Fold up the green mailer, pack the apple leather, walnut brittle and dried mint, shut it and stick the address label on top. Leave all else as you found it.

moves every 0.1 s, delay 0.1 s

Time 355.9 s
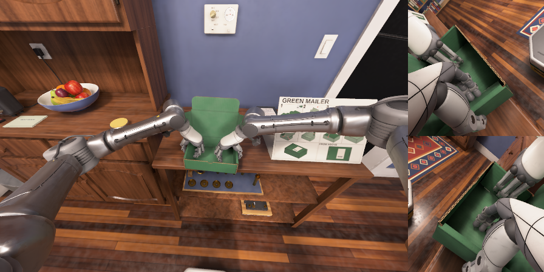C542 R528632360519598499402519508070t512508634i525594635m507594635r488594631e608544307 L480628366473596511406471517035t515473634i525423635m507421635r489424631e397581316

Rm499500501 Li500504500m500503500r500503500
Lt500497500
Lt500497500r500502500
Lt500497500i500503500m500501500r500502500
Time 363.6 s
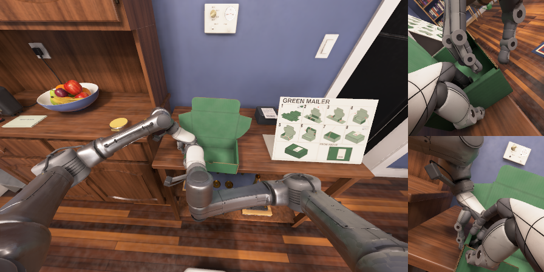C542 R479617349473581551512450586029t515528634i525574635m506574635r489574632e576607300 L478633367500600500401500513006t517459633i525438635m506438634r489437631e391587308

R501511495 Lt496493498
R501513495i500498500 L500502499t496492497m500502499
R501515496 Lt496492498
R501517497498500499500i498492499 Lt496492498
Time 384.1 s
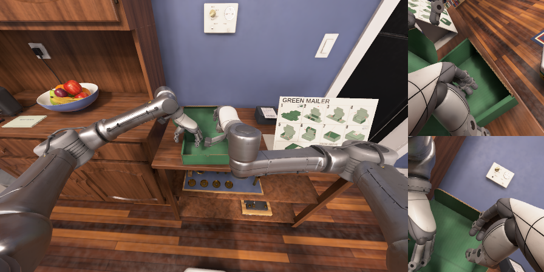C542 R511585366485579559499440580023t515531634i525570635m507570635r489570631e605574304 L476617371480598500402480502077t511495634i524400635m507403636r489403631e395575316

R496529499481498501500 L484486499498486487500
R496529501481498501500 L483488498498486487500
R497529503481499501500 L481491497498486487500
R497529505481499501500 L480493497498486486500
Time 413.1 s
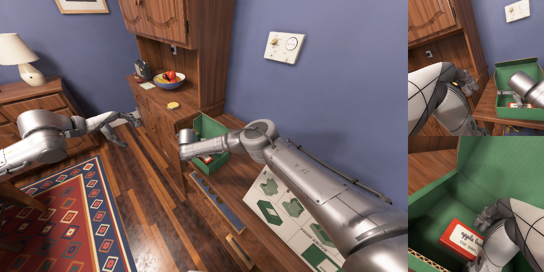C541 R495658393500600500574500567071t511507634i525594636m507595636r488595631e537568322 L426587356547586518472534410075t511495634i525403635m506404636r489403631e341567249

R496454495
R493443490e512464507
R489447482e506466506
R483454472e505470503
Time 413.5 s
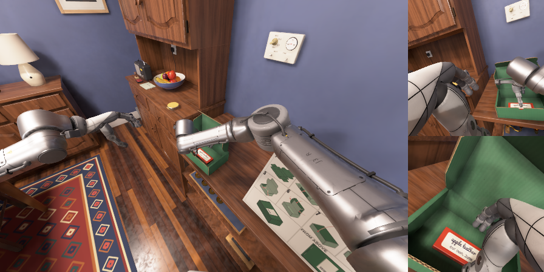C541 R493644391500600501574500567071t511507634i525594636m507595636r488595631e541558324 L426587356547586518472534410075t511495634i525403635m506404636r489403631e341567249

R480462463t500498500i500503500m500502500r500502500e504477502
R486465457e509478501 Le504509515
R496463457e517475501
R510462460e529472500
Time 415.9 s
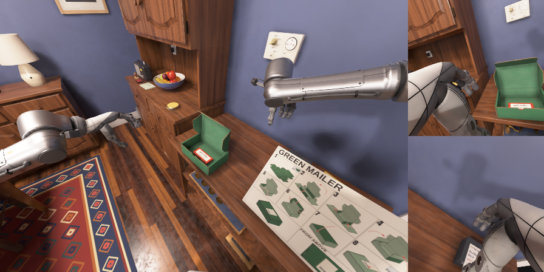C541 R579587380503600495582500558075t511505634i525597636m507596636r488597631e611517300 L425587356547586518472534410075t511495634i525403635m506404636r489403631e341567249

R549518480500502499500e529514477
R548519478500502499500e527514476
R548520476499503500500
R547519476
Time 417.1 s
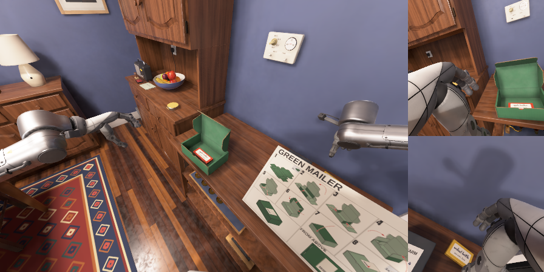C541 R640611354504600492587501550075t511505634i525597636m507596636r488597631e640526263 L425587356547586518472534410075t511495634i525403635m506404636r489403631e341567249

R535537479
R524545482e502521506
R514548486e499523515
R504533491e498518515
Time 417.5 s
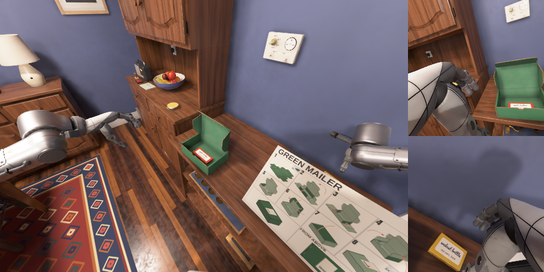C541 R653628346505600492587500549075t511505634i525597636m507596636r488597631e643531257 L425587356547586518472534410075t511495634i525403635m506404636r489403631e340567249

R500513496
R497501498
hold
hold
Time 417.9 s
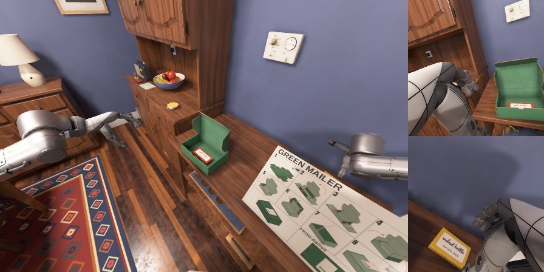C541 R654634345505600492587500549075t511505634i525597636m507596636r488597631e643534258 L425587356547586518472534410075t511495634i525403635m506404636r489403631e340567249

R499500499
R500510501500501500500
R501528505500502500500
R501542506500503500500
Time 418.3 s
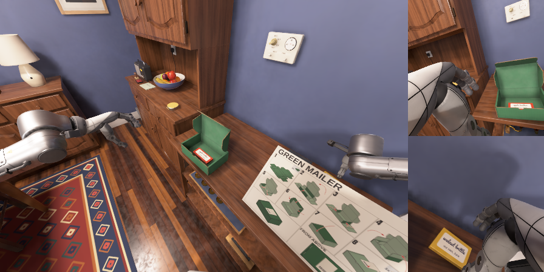C541 R654636346505600492588500548075t511505634i525597636m507596636r488597631e643535259 L425587356547586518472534410075t511495634i525403635m506404636r489403631e341567249

R500547505e490535532
R499543502e490531528
R499535499
R498523498
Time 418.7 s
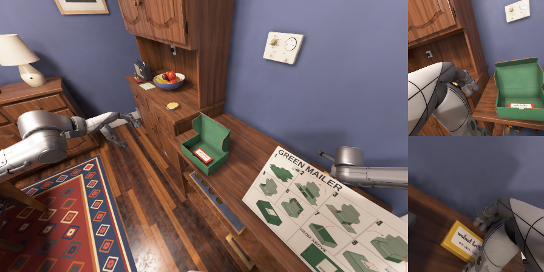C541 R655653347504600491589500546075t511505634i525597636m507596636r488597631e640545268 L425588356547586518472534410075t511495634i525403635m506404636r489403631e340568249

R498511497
hold
hold
Rt500503500i500498500m500497500r500496500
Rt501506500i500495500m500493500r500493500
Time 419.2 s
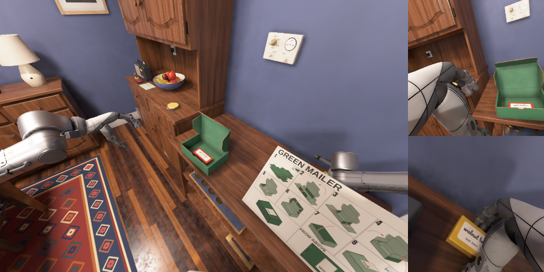C541 R655659348504600492589500546075t511505634i525597636m507596636r488597631e640549270 L425588356547586518472534410075t511495634i525403635m506404636r489403631e341568249

Rt501509500i500492500m500490500r500490500
Rt502510500i500490500m500489500r500489500
Rt502510500i500489500m500493500r500494500
Rt501503500i500495500m500494500r500495500
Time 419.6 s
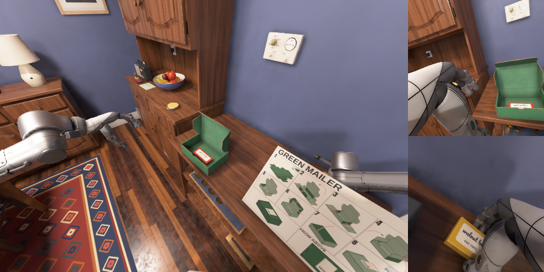C541 R655659347504600492589500546062t512512634i525591636m507589636r488589631e640549269 L425588356547586518472534410075t511495634i525403635m506404636r489403631e341568249

Rt500499500i500499500m500498500r500499500
Rt500507499i499497499m500497499
Rt501515498i499494499m500497498r500499500
Rt501519497i499492498m500495498r500498500
Rt501517498
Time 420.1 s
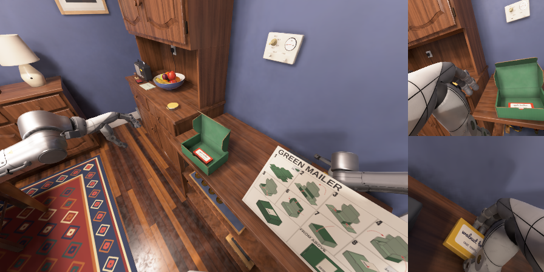C541 R655659347504600492589500546055t513514634i525585636m507585636r488584631e640549270 L425588356547586518472534410075t511495634i525403635m506404636r489403631e341568249

Rt501518498i499489499m500492499
Rt501518498r500497499
Rt501518498
Rt501519498i500491499
Rt501519498m499494499r500498500
Rt501519498
R499500498t501519497
R499500497t501519497
Rt501519497
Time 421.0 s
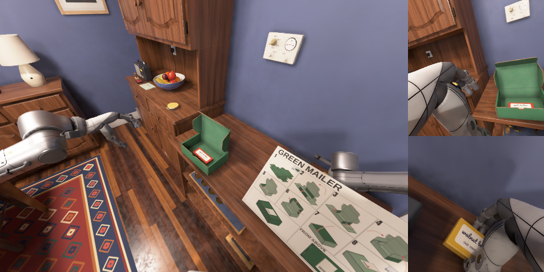C541 R655659347504600492589500546053t513515634i525584636m506584636r488584631e640549270 L425588356547586518472534410075t511495634i525403635m506404636r489403631e341568249

Rt501518497
Rt501518497
R499498499t501518497
R498490499t501519497
R498479500t501519497
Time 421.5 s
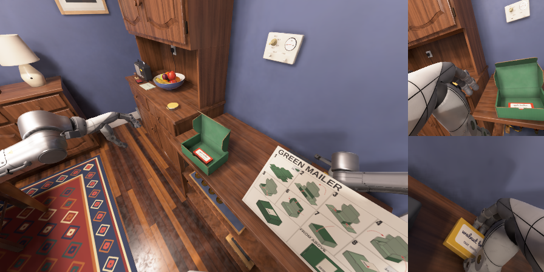C541 R655659347504600492589500546053t513515634i525584636m506584636r488584631e640549269 L425588356547586518472534410075t511495634i525403635m506404636r489403631e340568249

R497464502t501519498
R496452504t501518498
R494445504t501518497m500493498e498477500
R492444505t501519497
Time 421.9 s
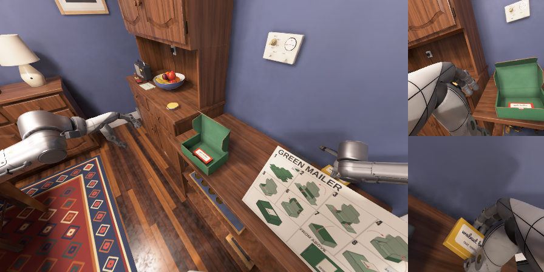C541 R654646349504600493589499546053t513515634i525584636m506584636r488584631e641542265 L425588356547586518472534410075t511495634i525403635m506404636r489403631e340567249

R487444508499499500500t501519497
R481448510t501518498
R472453513499498500500t500518498
R465458515500498500500t500518498
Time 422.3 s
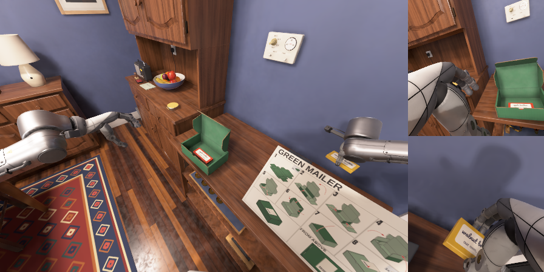C541 R650623352505600492588500547053t513515634i525584636m507584636r488584631e641531262 L425587356547586518472534410075t511495634i525403635m506404636r489403631e340567249

R458464518500497500500t500519497e487492527
R453471519t500519497e484492532
R450475520499498500500t500519497
R449479519499498500500t500519497
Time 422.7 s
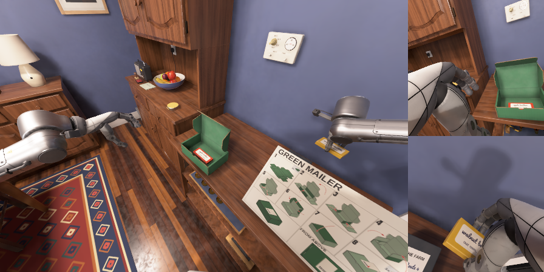C541 R632607360505600493586499550053t513515634i525584636m507584636r488584631e638525268 L425588356547586518472534410075t511495634i525403635m506404636r489403631e341567249

R449480519499497500500t500519498
R449481519t500518498
R449480519500498500500t500518497e475496536
R448480519500498500500t500519497
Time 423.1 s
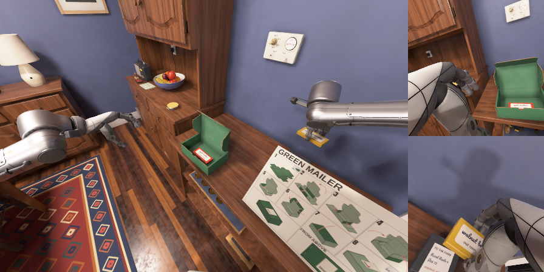C541 R612599369505600492585500553053t513515634i525584636m507584636r488584631e631523280 L425587356547586518472534410075t511495634i525403635m506404636r489403631e341567249

R448480519500497500500t500519497m500494499
R448481519t500519497
R449482517500498500500t500519497e467497533
R447482514500497500500t500519498
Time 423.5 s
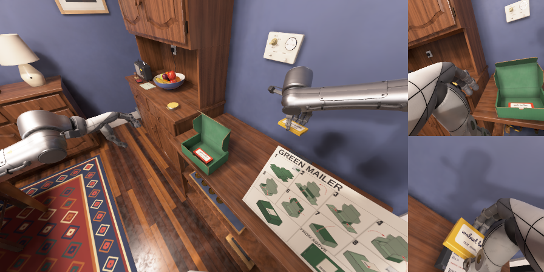C541 R594592376505600492583500555053t513515634i525584636m507584636r488584631e620520292 L425588356547586518472534410075t511495634i525403635m506404636r489403631e341567249

R446485509500497500500t500518498
R444488504500498501500t500518497
R443492498500498501500t500519497
R443497491500498500500t500519497e470502521
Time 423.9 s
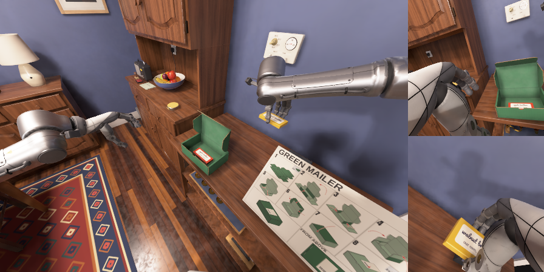C541 R572586381505600493581500558053t513515634i525584636m507584636r488584631e607517303 L425588356547586518472534410075t511495634i525403635m506404636r489403631e341567249

R444502483500497500500t500519497e472502518
R446504478t500518497e474504516
R449507474500498500500t500518497e477506514
R450510471500498500500t500519497e477507514
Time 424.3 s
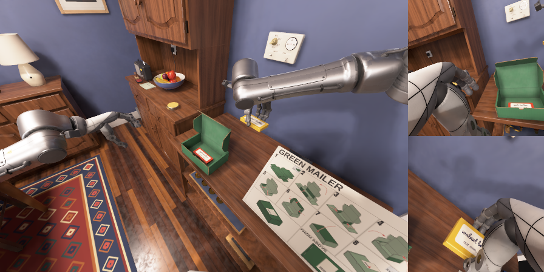C541 R550585376506600493579500561053t513515634i525584636m507584636r488584631e595515309 L425588356547586518472534410075t511495634i525403635m506404636r489403631e341567249

R451511470499498500500t500519498
R451511470499497500500t500519498
R450513472t500519498
R449516476499498501500t500519497
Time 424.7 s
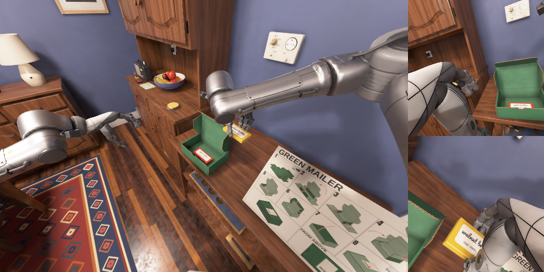C541 R527591363506600494577499564053t513515634i525584636m507584636r488584631e584516315 L425588356547586518472534410075t511495634i525403635m506404636r489403631e341567249

R449520483499498501500t500519497e465517514
R450525491500498500500t500519497e463519513
R453530501500498500500t500518497
R457534511t500518497
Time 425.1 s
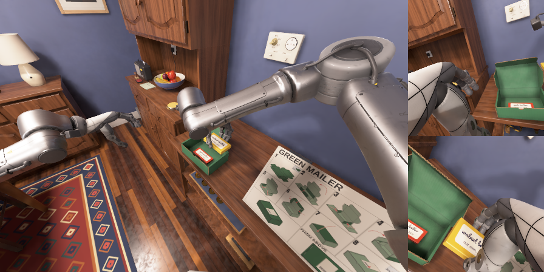C541 R509598357506600493576500565053t513515634i525584636m507584636r488584631e566520321 L426587356547586518472534410075t511495634i525403635m506404636r489403631e341567249

R463537520t500519497
R468538525t500519497
R471538529t500519497
R474538532t500519497
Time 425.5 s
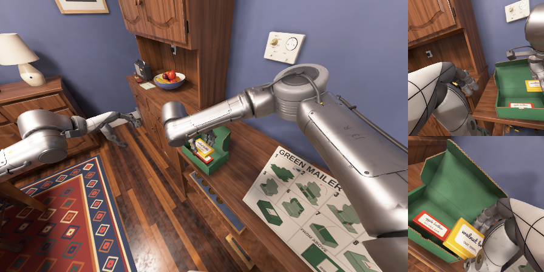C541 R492615366507599492575500566053t513515634i525584636m507584636r488584631e549533324 L426588356547586518472534410075t511495634i525403635m506404636r489403631e341567249

R484537536t500519497e475535499
R496535539t500518497
R509529540t500518497
R517523535t500519497
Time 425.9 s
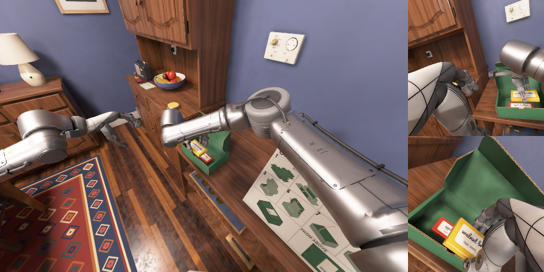C541 R487630381507599492575501566053t513515634i525584636m507584636r488584631e536546324 L426588356547586518472534410075t511495634i525403635m506404636r489403631e342568249

R514513521t500519498i499491499
R507505507t500519498
R502500500t500518498
Rt500519497
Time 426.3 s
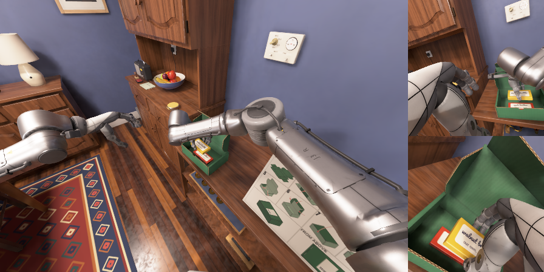C541 R491635389506600493575500566053t513515634i525584636m507584636r488584631e535552323 L426588356547586518472534410075t511495634i525403635m506404636r489403631e341568249

R501502500t500519497
R506515505501499500500t500519497
R511529508t500518497
R510539506t500518497e494533495
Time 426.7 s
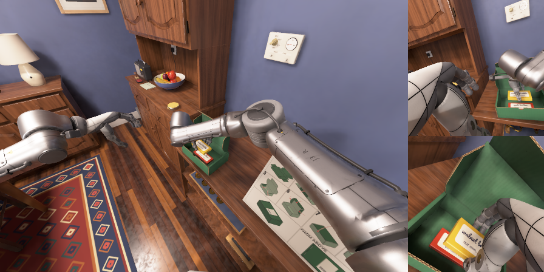C541 R492637390506600493575500567053t513515634i525584636m507584636r488584631e536554324 L426588356547586518472534410075t511495634i525403635m506404636r489403631e342568249

R505540502500500500500t500518497e488534493
R500532498t500518497
R499521497t500514498i499493499m500495499
R500511497t500505500i500498500m500498500r500499500
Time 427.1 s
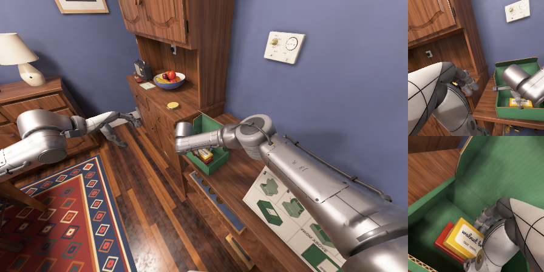C541 R495653392506600493574500567053t513515634i525584636m507584636r488584631e533564321 L426588356547586518472534410075t511495634i525403635m506404636r489403631e342567249

Rt500499500i500501500m500501500r500501500
hold
Ri500501500m500501500r500502500
Rt500499500i500501500m500501500
Rt500498500i500503500m500503500r500503500
Rt499494500i500506500m500507500r500507500
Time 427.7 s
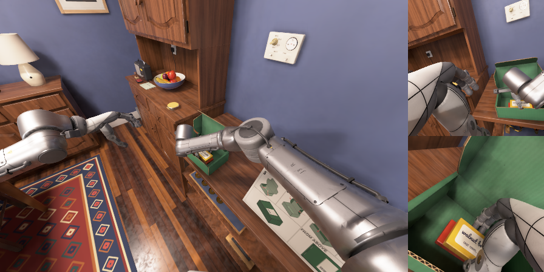C541 R495655392506600493574500567057t512513634i525586636m507586636r488586631e532567321 L426587356547586518472534410075t511495634i525403635m506404636r489403631e341567249

Rt499492500i500509500m500510500r500510500
Rt499493500i500509500m500509500r500510500
hold
Rt500499500
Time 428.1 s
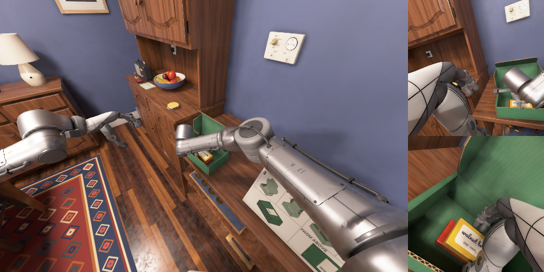C541 R495654392506600493574500567071t511506634i525594636m507594636r488594631e532566321 L426587356547586518472534410075t511495634i525403635m506404636r489403631e341567249

hold
hold
R498477496
R496455493
R491446486e511465507
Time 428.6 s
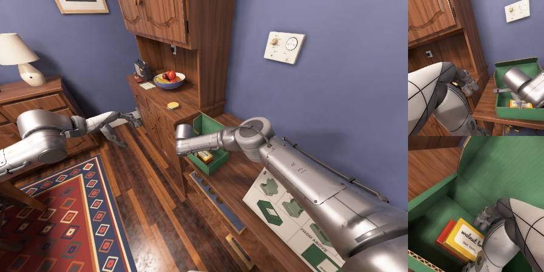C541 R495652392506600493574500567077t511504634i525598636m507598636r488598631e534564322 L426588356547586518472534410075t511495634i525403635m506404636r489403631e342567249

R486451476e507468505
R481458466e505472503
R482464459e507476502 Le504507516
R491465457
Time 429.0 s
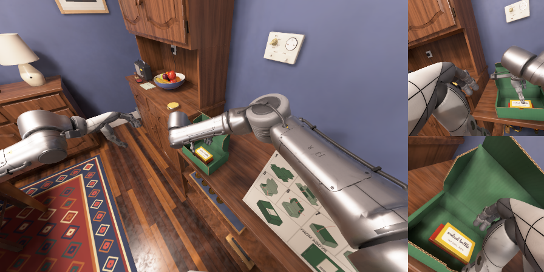C541 R490632384506600494574500567077t511504634i525598636m507598636r488599631e538549324 L426588356547586518472534410075t511495634i525403635m506404636r489403631e341568249

R504463459
R517462463
R525462466
R530463470498499499500e542470496
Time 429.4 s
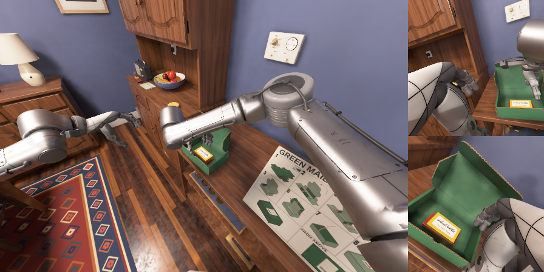C541 R491617368506600495574499567077t511504634i525598636m507598636r488599631e547536325 L426587356547586518472534410075t511495634i525403635m506404636r489403631e342567249

R531465474498497499500
R531468482499491499500
R531473489499484500500
R532478495499481500500
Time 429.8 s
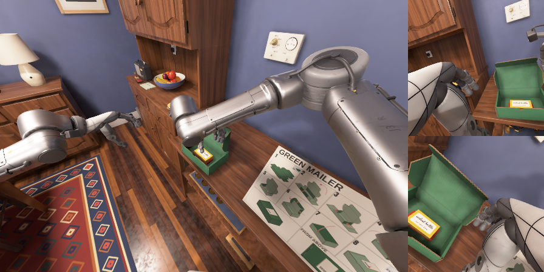C541 R504602358506600495570499572077t511504634i525598636m507598636r488599631e563523322 L426587356547586518472534410075t511495634i525403635m506404636r489403631e341567249

R533481500499481500500
R534484505500481500500
R534486510500480500500
R533488514500480501500e554501476
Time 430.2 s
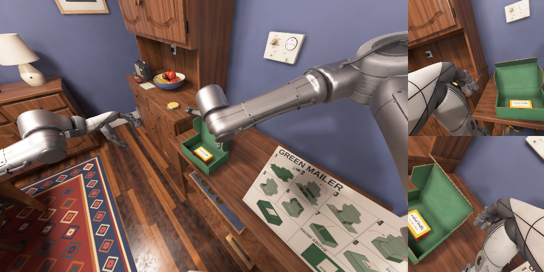C541 R518594358507600497547500588077t511504634i525598636m507598636r488599631e583517316 L426587356547586518472534410075t511495634i525403635m506404636r489403631e341567249

R533490516500481501500e550503475
R532491518501481501500e548506474
R532492519501480501500e544509474
R532493519500481501500e539509475
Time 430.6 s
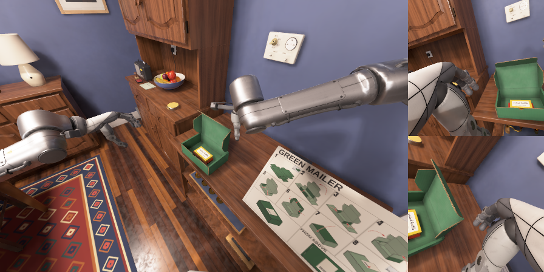C541 R532589365507600499520500598077t511504634i525598636m507598636r488599631e602516306 L425587356547586518472534410075t511495634i525403635m506404636r489403631e341567249

R533493519500481501500e535509475
R533493519500481502500e530508476
R534493517500481502500e526508478
R535494514500481502500e523506479
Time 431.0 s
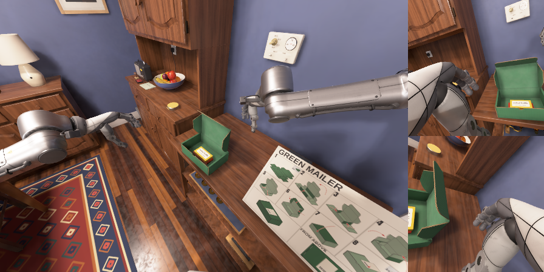C541 R546586374506600500492500600077t511504634i525598636m507598636r488599631e616517296 L425587356547586518472534410075t511495634i525403635m506404636r489403631e341567249

R536495510501480501500e520504480
R538497505501480501500
R538499500500481501500
R538501493499481501500
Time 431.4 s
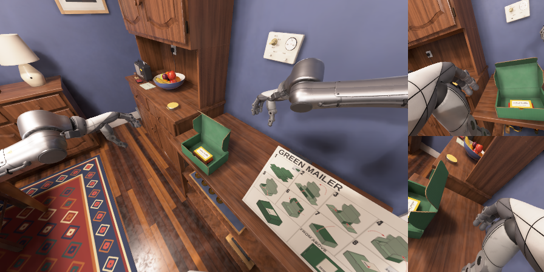C541 R561584379504600502464500593077t511504634i525598636m507598636r488599631e625517285 L425588356547586518472534410075t511495634i525403635m506404636r489403631e341567249

R536504488499481501500
R534505482500480501500
R532506478499480500500
R529508474499480500500
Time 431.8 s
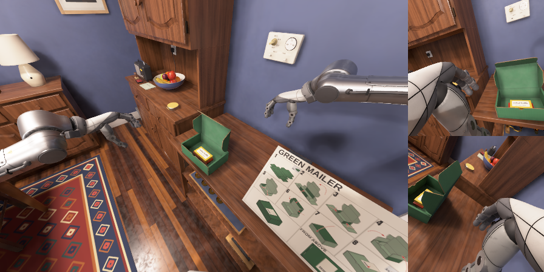C541 R577585375502600502439499580077t511504634i525598636m507598636r488599631e632518275 L425588356547586518472534410075t511495634i525403635m506404636r489403631e341567249

R527509472499480500500
R526509471498480500500
R525509471498480500500
R524509470498480500500e504511497
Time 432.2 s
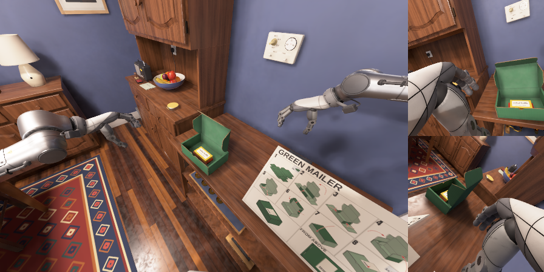C541 R588588366501600502422499562077t511504634i525598636m507598636r488599631e637522266 L425588356547586518472534410075t511495634i525403635m506404636r489403631e341567249

R524510470498480500500
R525509470498480500500
R525510470498480500500
R525510470497480500500
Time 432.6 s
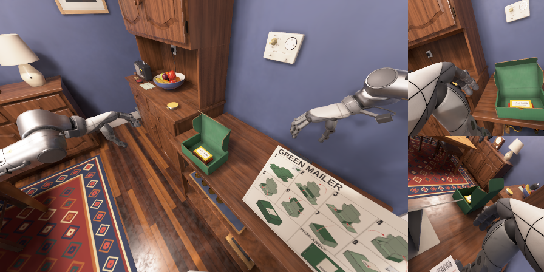C541 R599592354500600502407499538077t511504634i525598636m507598636r488599631e640524260 L425587356547586518472534410075t511495634i525403635m506404636r489403631e340567249

R525510470497480500500
R525509471498480499500
R525509471498480499500
R525509470497479499500e498507511
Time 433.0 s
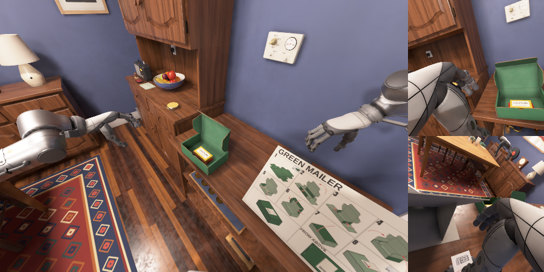C541 R611596341499600500400499507077t511504634i525598636m507598636r488599631e642526256 L425587356547586518472534410075t511495634i525403635m506404636r489403631e340567249

R525510470497479499500e498507511
R525509471498480499500
R525510470498480499500
R526510470498480498500
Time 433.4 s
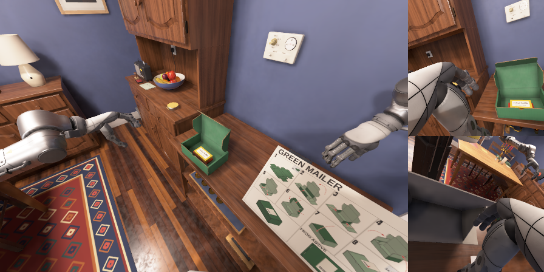C541 R622600330499600499402499478077t511504634i525598636m507598636r488599631e643527253 L425587356547586518472534410075t511495634i525403635m506404636r489403631e340567249

R526512470498480498500
R525513471497479498500
R524515472497479498500
R522519473498480498500
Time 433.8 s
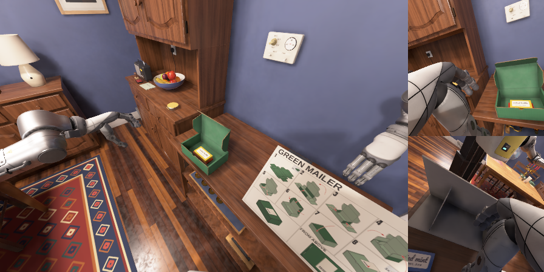C541 R634605318501600498412500452077t511504634i525598636m507598636r488599631e644528250 L425587356547586518472534410075t511495634i525403635m506404636r489403631e340567249

R521524474498481499500
R518534477499487499500
R515543480499493499500
R511551484e499525521
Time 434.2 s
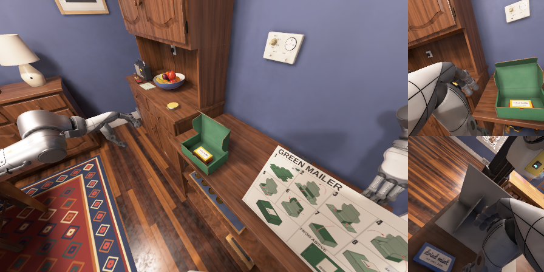C541 R643615308502600497427499432077t511504634i525598636m507598636r488599631e645531248 L425587356547586518472534410075t511495634i525403635m506404636r489403631e340567249

R507551489e498528524
R502533494e498523521
R500512496e498515516
hold
